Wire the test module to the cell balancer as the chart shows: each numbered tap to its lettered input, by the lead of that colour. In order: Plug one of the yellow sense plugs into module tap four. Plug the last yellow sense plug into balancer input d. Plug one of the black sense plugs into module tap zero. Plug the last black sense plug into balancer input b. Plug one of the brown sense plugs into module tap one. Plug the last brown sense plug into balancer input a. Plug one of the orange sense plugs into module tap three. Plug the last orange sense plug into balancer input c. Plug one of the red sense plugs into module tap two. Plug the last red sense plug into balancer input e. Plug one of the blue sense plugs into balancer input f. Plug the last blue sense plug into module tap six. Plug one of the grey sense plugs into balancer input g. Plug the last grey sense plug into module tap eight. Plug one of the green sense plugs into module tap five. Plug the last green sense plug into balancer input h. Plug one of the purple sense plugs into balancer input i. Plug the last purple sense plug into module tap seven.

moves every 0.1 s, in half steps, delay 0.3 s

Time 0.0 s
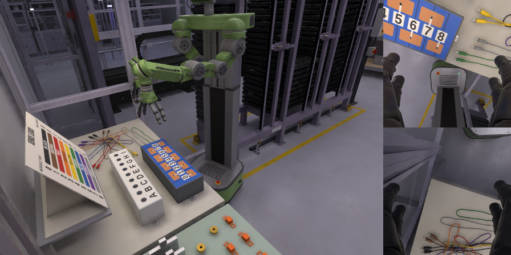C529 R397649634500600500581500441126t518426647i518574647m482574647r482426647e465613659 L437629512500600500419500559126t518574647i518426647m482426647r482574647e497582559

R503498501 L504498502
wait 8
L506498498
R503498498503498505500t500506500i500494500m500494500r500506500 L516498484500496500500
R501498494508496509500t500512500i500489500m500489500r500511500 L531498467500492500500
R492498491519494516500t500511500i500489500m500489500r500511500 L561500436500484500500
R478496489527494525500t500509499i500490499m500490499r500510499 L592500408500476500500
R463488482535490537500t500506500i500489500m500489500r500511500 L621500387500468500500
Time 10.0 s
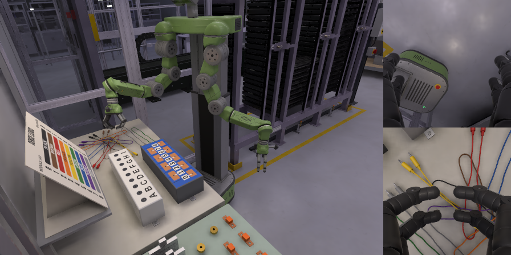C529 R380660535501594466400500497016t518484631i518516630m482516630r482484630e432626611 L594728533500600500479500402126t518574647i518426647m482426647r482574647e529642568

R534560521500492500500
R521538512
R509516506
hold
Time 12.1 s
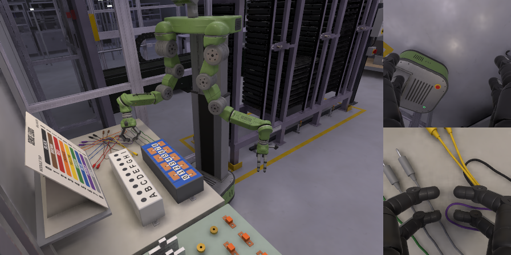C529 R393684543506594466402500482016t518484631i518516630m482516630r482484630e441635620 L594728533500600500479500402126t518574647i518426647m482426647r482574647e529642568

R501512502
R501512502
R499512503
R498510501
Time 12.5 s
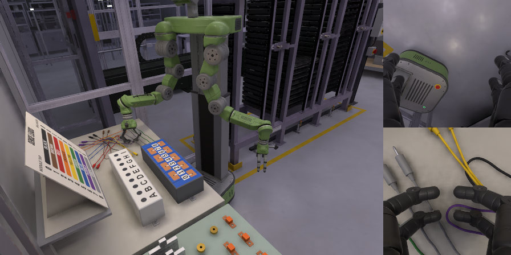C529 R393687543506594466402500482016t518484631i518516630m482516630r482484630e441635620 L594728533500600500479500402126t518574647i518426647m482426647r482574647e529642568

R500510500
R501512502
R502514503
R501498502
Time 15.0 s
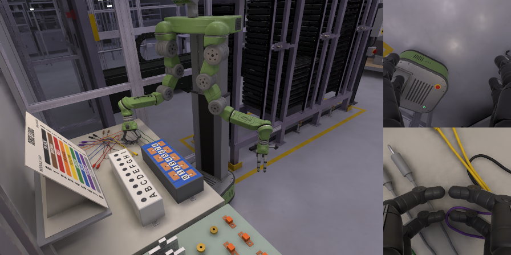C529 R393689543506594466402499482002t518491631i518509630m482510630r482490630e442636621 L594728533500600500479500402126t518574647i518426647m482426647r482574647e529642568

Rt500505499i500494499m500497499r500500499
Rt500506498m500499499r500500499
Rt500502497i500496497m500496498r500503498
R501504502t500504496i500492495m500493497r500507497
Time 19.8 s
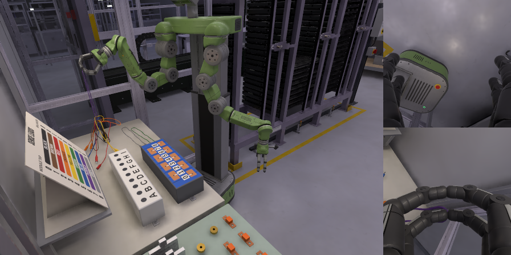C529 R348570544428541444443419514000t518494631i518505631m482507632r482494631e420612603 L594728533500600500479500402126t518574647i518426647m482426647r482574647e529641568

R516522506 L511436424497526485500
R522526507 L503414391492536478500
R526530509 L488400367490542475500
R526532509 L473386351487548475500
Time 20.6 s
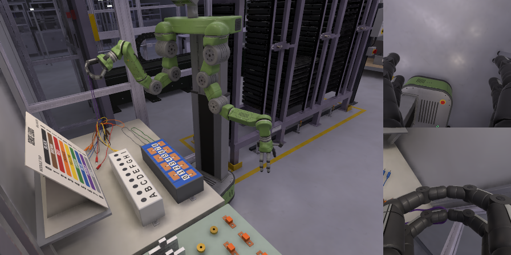C529 R355579546428541444443419514000t518494631i518505631m482507632r482494631e428621608 L594700498521597488443502418126t518574647i518426647m482426647r482574647e531638564

R522528507e519524514 L369388367478550486500e499490484
R517522507 L351400379476550490500
R513516505 L337412394477550491500
R511510505 L321424412477550494500
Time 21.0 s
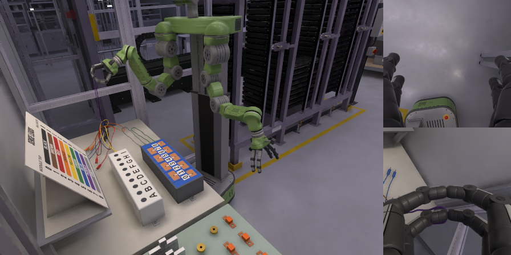C529 R360586547428541444443419514000t518494631i518505631m482507632r482494631e434626612 L573676467527591467418503443126t518574647i518426647m482426647r482574647e531635558

R506506505 L307434429476550497500
L295440449477550499500
L290440470476550500500
L282444495478550503500
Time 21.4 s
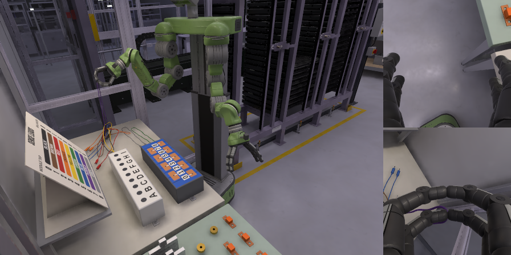C529 R362589548428541444443419514000t518494631i518505631m482507632r482494631e435628614 L543660447519583448405503470126t518574647i518426647m482426647r482574647e528633552

L280448516479550505500
L279456538480552506500
L281464559481552508500
L286472584482552510500
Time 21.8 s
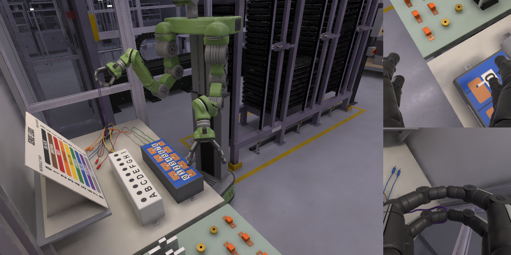C529 R362589548428541444443419514000t518494631i518505631m482507632r482494631e436628614 L493646440496573431400502508126t518574647i518426647m482426647r482574647e520632549

L289476607485552510500
L301484630485552510500
L313490648486552512500
L327494668489552512500
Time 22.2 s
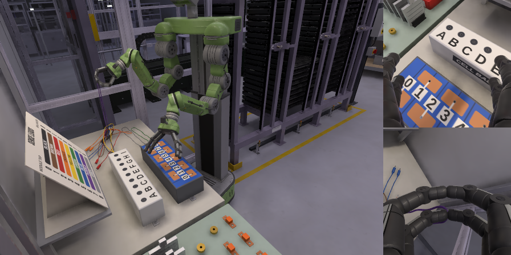C529 R362589548428541444443419514000t518494631i518505631m482507632r482494631e436628614 L447639453468563429409502542126t518574647i518426647m482426647r482574647e512632552

L341498682492552513500
L366504690494550512500
L389510688494546512500
L413514674495540511500
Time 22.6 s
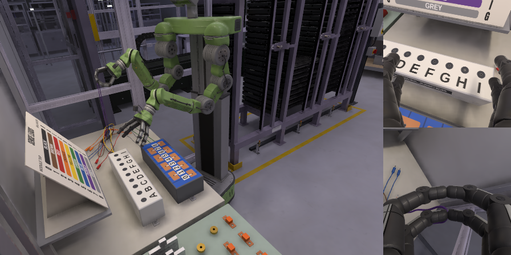C529 R362589548428541444443419514000t518494631i518505631m482507632r482494631e436628614 L413637480444555438426502568126t518574647i518426647m482426647r482574647e508634556

L436520654498536508500
L457522624500530507500
L472526600500524507500
L484528569501516504500
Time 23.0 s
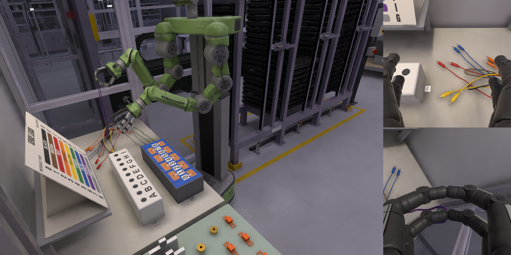C529 R362589548428541444443419514000t518494631i518505631m482507632r482494631e436628614 L388638519424547456450501587126t518574647i518426647m482426647r482574647e506635563

L492528542499510503500
L496524519
L500524507
L503516501
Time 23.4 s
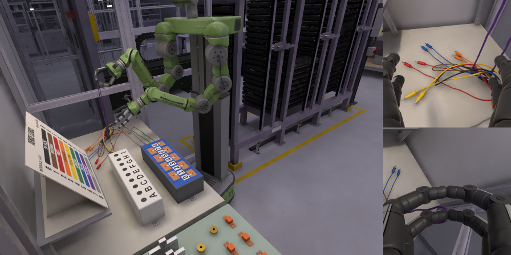C529 R362589548428541444443419514000t518494631i518505631m482507632r482494631e436628614 L380644542416544469466500594126t518574647i518426647m482426647r482574647e507637567

L504510499
hold
L503500501
hold
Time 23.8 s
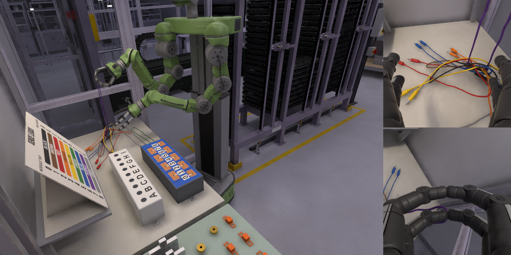C529 R362589548428541444443419514000t518494631i518505631m482507632r482494631e436628614 L380648543415543470467500594126t518574647i518426647m482426647r482574647e508638567

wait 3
R507498500
hold
L504498499
hold
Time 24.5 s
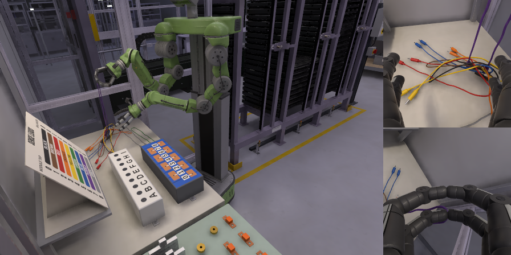C529 R362589548428541444443419514000t518494631i518505631m482507632r482494631e436628614 L380648543415543470467500594126t518574647i518426647m482426647r482574647e508638567

L503498501
L501498502
R504500502 L497498509
L491498516
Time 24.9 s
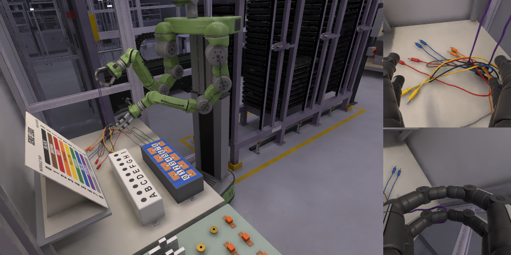C529 R363589548428541444443419514000t518494631i518505631m482507632r482494631e436628614 L380648543415543470467500594126t518574647i518426647m482426647r482574647e508638567

R504500502 L481500518
L470502513
L457506501
L448510485
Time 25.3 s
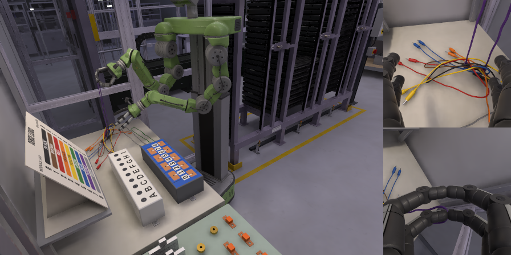C529 R363590548428541444443419514000t518494631i518505631m482507632r482494631e436628614 L378648545415543470467500594126t518574647i518426647m482426647r482574647e507638567

L443512467
L439512457
L440512452
L444512454
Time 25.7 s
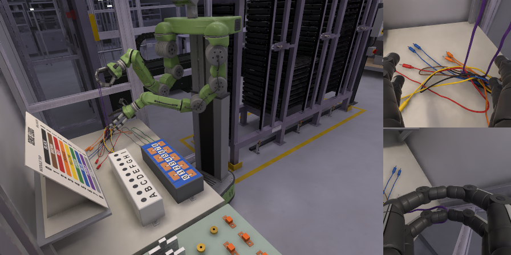C529 R363590548428541444443419514000t518494631i518505631m482507632r482494631e436629614 L368650544415543470467500594126t518574647i518426647m482426647r482574647e499636567

L455512463
L468514471
L483520483
L493524493
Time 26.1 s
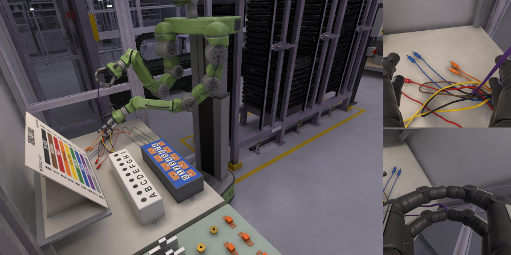C529 R362590548428541444443419514000t518494631i518505631m482507632r482494631e436629615 L355653535415543470467500594126t519575646i518426647m482426647r482574647e487632564

R503494501 L502532499
R501488502 L503532501
R497478499 L503532501
R494470499 L503526501
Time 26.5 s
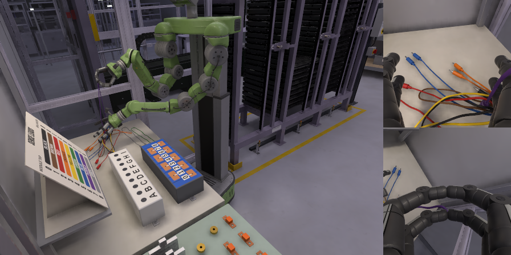C529 R363590548428541444443419514000t518494631i518505631m482507632r482494631e436629615 L351658532415543470467500594126t518574646i518426647m482426647r482574647e481630562

R491462501 L504522499
R491456501 L504514499
R490456500
R490456500
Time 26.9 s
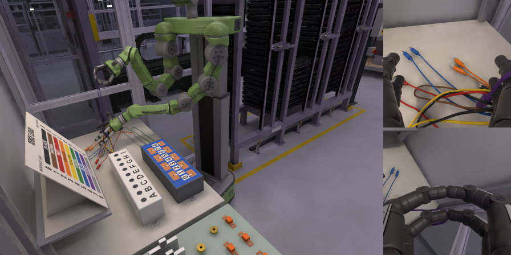C529 R361586548428541444443419514000t518494631i518505631m482507632r482494631e434626613 L351664532415543470467500594126t518574646i518426647m482426647r482574647e481630562

R490456500
R490456500
R490456500
R490456500
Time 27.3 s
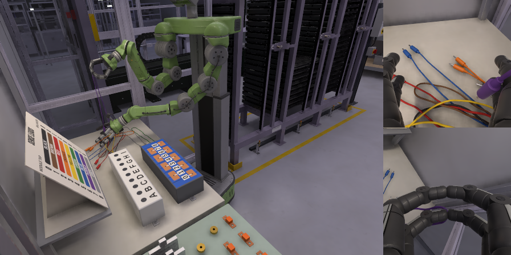C529 R358577548428541444443419514000t518494631i518505631m482507632r482494631e429620608 L352666532415543470467500594126t518574647i518426647m482426647r482574647e481631562

R490460500
R493466500
R496476501e482486488 Le497496499
R500484500
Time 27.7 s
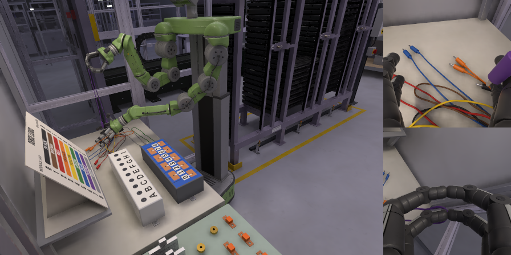C529 R355568548428541444443419514000t518494631i518505631m482507632r482494631e424613605 L352666532415543470467500594126t518574647i518426647m482426647r482574647e481631562

hold
hold
hold
R503496501
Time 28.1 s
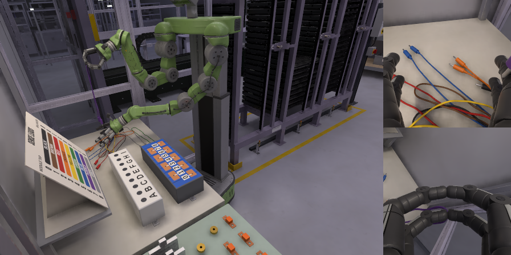C529 R354564548428541444443419514000t518494631i518505631m482507632r482494631e421609603 L351666532415543470467500594126t518574647i518426647m482426647r482574647e481630562

hold
hold
hold
hold
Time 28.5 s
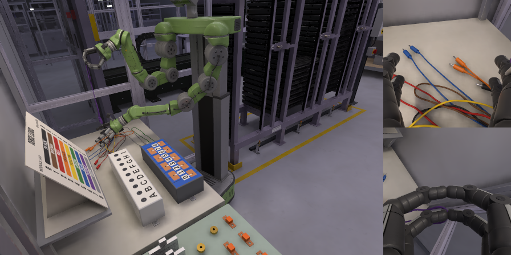C529 R354564548428541444443419514000t518494631i518505631m482507632r482494631e421609603 L352666532415543470467500594126t518574647i518426647m482426647r482574647e481630562

hold
hold
hold
hold
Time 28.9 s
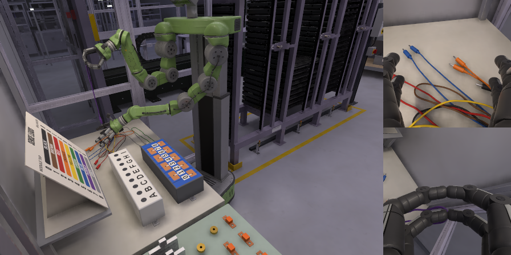C529 R354564548428541444443419514000t518494631i518505631m482507632r482494631e421609603 L351666532415543470467500594126t518574647i518426647m482426647r482574647e481630562

hold
hold
hold
hold
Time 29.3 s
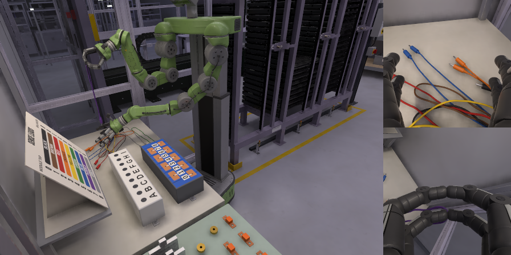C529 R354564548428541444443419514000t518494631i518505631m482507632r482494631e421609603 L352666532415543470467500594126t518574647i518426647m482426647r482574647e481630562

hold
hold
hold
L511498505
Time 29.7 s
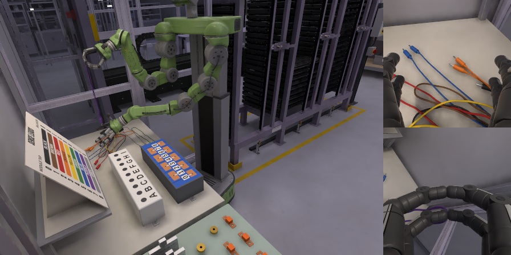C529 R354564548428541444443419514000t518494631i518505631m482507632r482494631e421609603 L352666532415543470467500594126t518574647i518426647m482426647r482574647e481630562

L522498514
R506498501 L538494527
L551488538
L560476544
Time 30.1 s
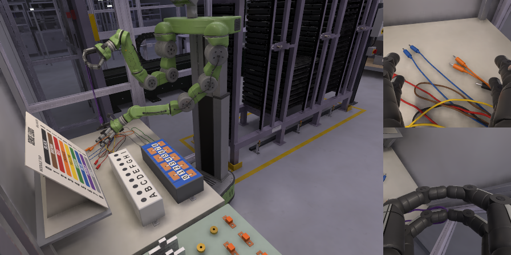C529 R353564548428541444443419514000t518494631i518505631m482507632r482494631e421609603 L353666532415544470467500594126t518574647i518426647m482426647r482574647e482631562

L562464544
L562452544
L561446543
L554444540
